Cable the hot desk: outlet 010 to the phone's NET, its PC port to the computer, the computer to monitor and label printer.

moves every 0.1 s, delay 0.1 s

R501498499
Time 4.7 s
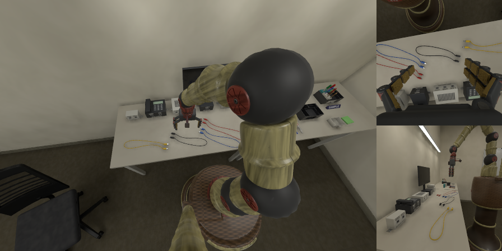C562 R500683345501600500400501497132e531535282

B500502500
B499508501
B498515503
B497524505
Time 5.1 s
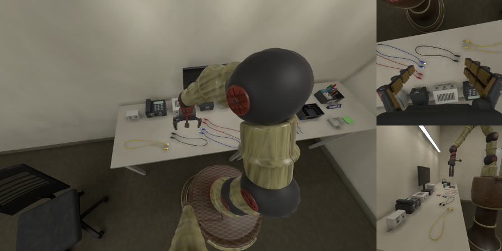C562 R500683345500600499400500497132e530535282

B496531507
B495539508
B494544509
B494550510
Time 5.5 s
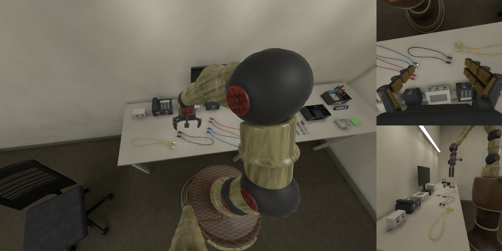C562 R500683345500600499400500497132e533535282

B493553511
B492557511
B492559511
B492560512
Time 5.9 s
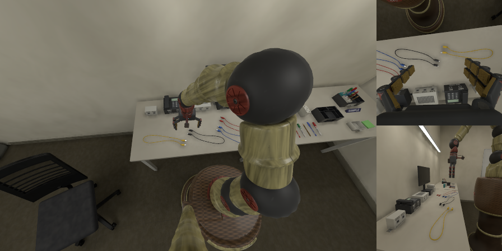C562 R500683345501600499400501497132e534535282

B493559512
B493557511
B493554511
B493550510
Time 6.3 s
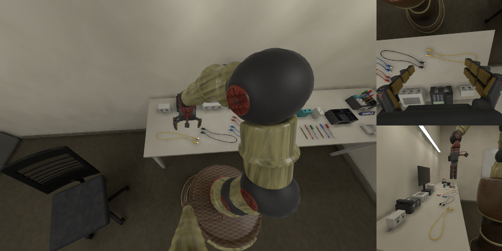C562 R501683345501600499400501497132e535535283

B494545509
B495540508
B496533507
B497525505
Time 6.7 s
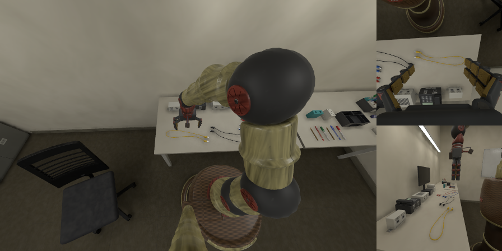C562 R501683345501600500400501497132e534535283

B497517503
B498510502
hold
hold
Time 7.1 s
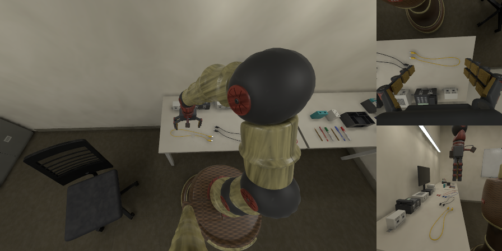C562 R501683345501600499400501497132e533535282

hold
R500499499
hold
hold
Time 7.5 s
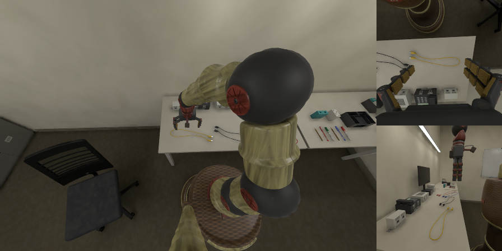C562 R500683345501600499400501497132e531535282

hold
hold
hold
R501501499
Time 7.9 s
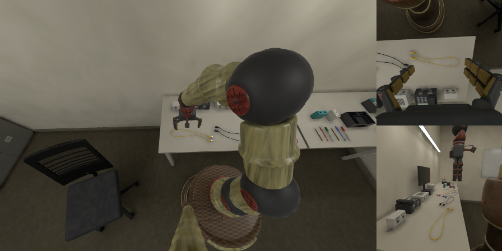C562 R500683345501600499400501497132e531535282

R501506499e498509503
R501512499e499516502
R501517498e499521501
R501520499e498523503
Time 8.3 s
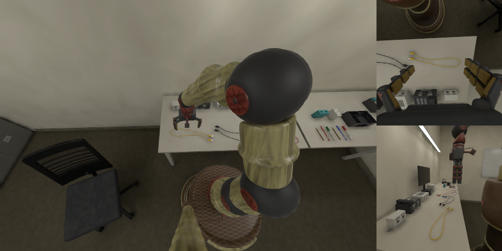C562 R500683345501600499400501497132e531534282

R501525499e497525506
R501527499e497526507
R501524499e498525505
R501520499e499523502
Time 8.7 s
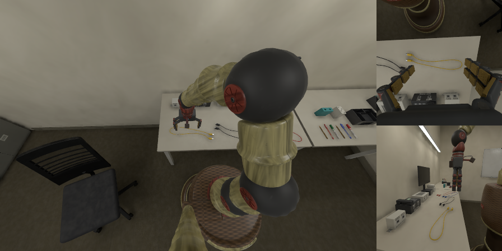C562 R500685345501600499400501497132e530535284

R501519499e499523502
R501519499e499523502
R501520499e499524503
R501521499e498524503
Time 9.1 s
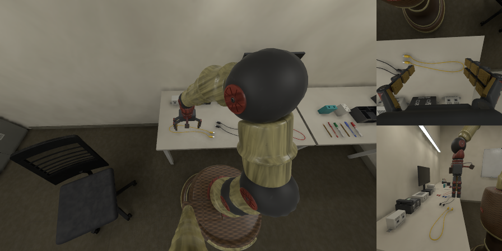C562 R500685345501600499400501497132e530535284

R501521499e498523503
R501519499e499522503
R501518499e499522502
R501519499e499523503
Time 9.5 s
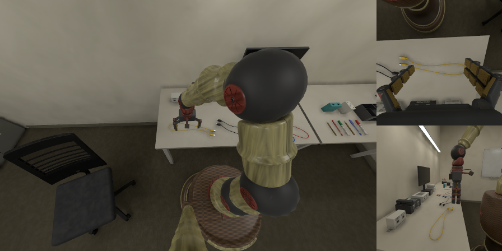C562 R500685345501600499400501497132e530535284

R501520499e499523503
R501520500e499523503
R501520499e499523502
R501519499e499523502
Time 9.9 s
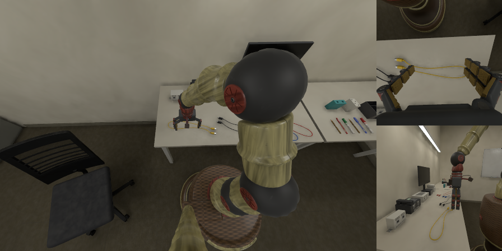C562 R500685345501600499400501497132e530535284

R501519499e499522502
R501519499e498522503
R501519499e498522503
R501518499e499522502
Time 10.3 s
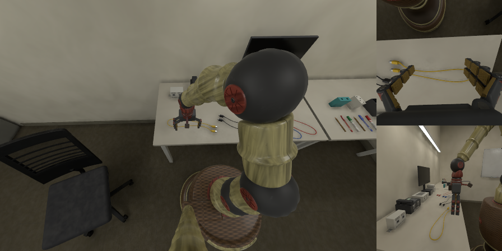C562 R500685345501600499400501497132e530535284

R501518499e499522502
R501516499e500521501
R501512499e500518499
R501506499e500512500
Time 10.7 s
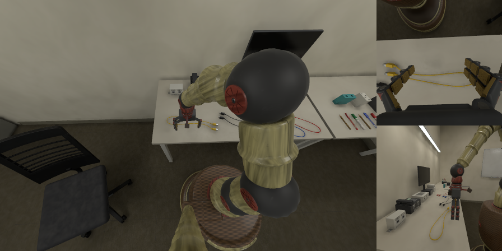C562 R500684345501600499400501497132e531535283

hold
R500498500
hold
hold
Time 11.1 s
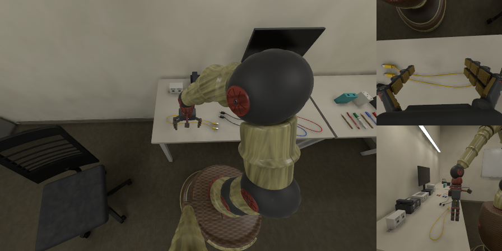C562 R500683346501600499400501497132e531535282

hold
R506498501501505499460
R511497504501511498460
R516496508502518497460
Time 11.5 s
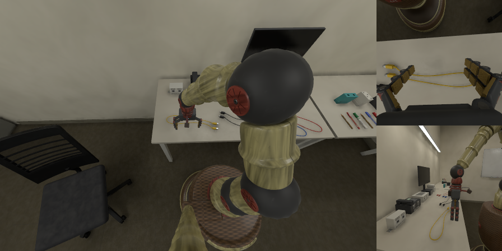C562 R501683346502600500400502501132e531535282

R519496511502522496500
R521495512502524494460
R522495512502526493460
R523495511501527493460
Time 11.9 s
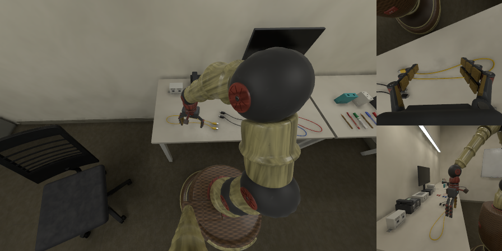C562 R509682351508600501405507532111e532536284

R523495511500527494460
R523494512500526494460
R524495512500526493460
R523495511499526493465
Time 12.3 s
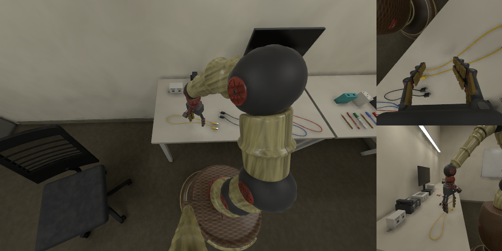C562 R518680356516599496425515564074e533537287

R523495511498526494500
R523495512497526494500
R523494512497527494500
R523494512497527495500
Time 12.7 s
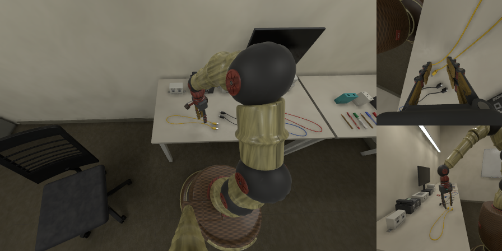C562 R527679360522597486455523586044e534540294

R523495511497526495500
R523496511496526496500
R522498510495526496500
R520501508495524497500
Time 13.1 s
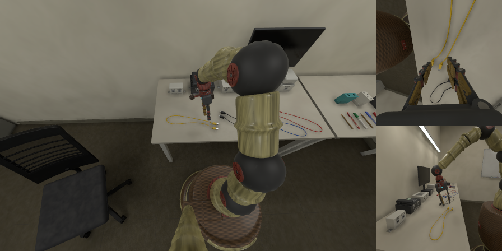C562 R536677365520594473491529595044e537544303

R517506504496519497500
R512509499498512498500
R507510495499506499500
R503506495500502500500
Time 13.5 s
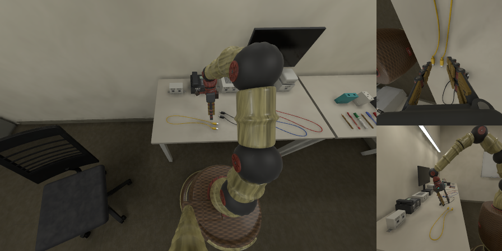C562 R541680366515592464515534593044e540548310

hold
hold
R501499500
hold
hold
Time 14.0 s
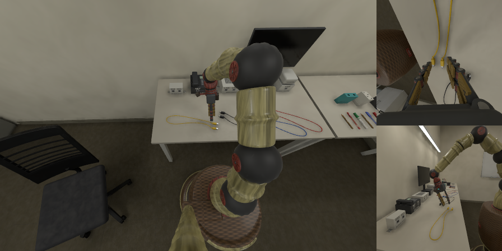C562 R542682366515592464516534593044e541549311

R502498499
hold
hold
hold
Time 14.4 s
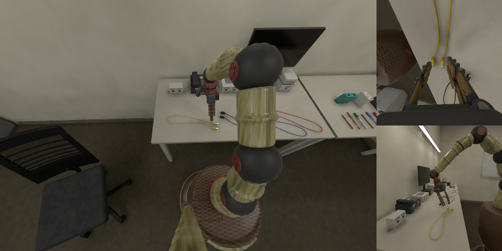C562 R542682366515592464516534593044e541549311

R504504499499504500486
R508511499498508501500
R512519498497512501500
R512521497497513501500
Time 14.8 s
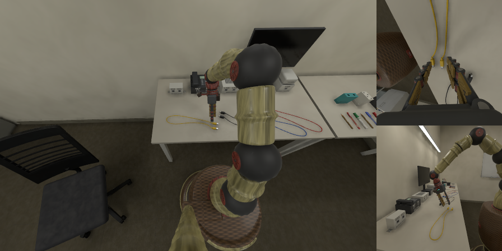C562 R544685366512591461522536591044e542550313

R509519495499510501500
R505515494500505500500
R502509494
R501506495500500500494
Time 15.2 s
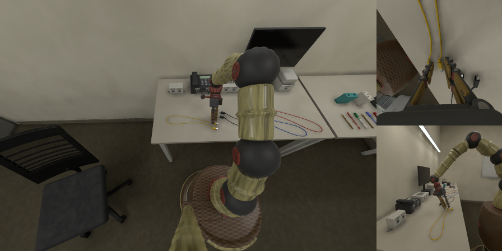C562 R546692364506590458532538587030e545555318

R500505496
R500505496
R500503497
hold
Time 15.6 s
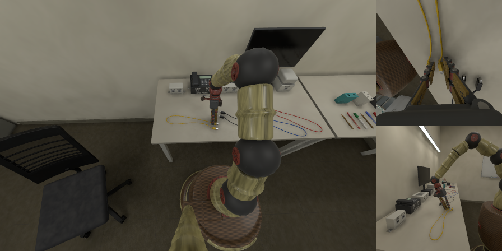C562 R546694363506591458532538587024e545556319

R500502497500500500476
hold
hold
hold
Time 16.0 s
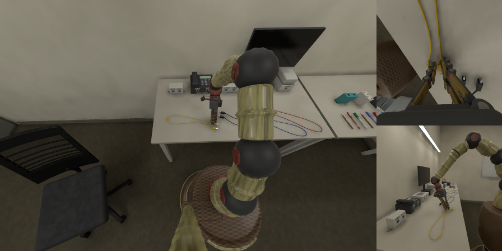C562 R546695363506591458532538587014e545555318

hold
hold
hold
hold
